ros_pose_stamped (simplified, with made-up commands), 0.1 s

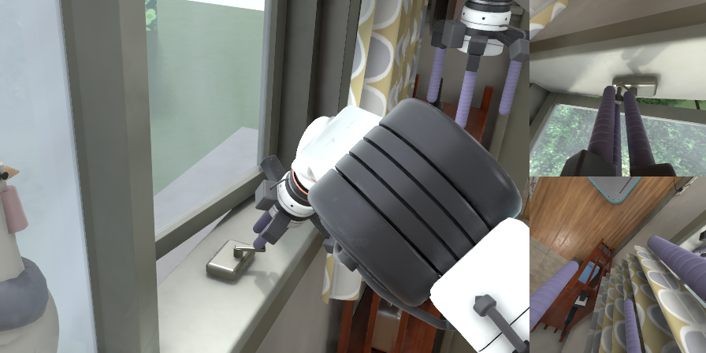R 370 -356 1314, 0 0 -100, 0 100 0, 116. L 628 -166 1103, 48 -27 -83, 6 96 -28, 17. Camera 333 591 1631, 33 -83 -46, -92 -39 5
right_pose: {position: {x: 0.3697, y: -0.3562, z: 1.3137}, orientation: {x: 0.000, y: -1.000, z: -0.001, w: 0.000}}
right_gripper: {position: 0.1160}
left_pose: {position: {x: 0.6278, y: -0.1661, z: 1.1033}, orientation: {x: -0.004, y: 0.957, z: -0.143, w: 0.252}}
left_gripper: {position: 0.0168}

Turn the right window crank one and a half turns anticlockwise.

right_pose: {position: {x: 0.3713, y: -0.3572, z: 1.3131}, orientation: {x: 0.000, y: -1.000, z: -0.001, w: 0.000}}
left_pose: {position: {x: 0.6491, y: -0.1872, z: 1.1030}, orientation: {x: -0.001, y: 0.956, z: -0.147, w: 0.252}}
left_gripper: {position: 0.0069}
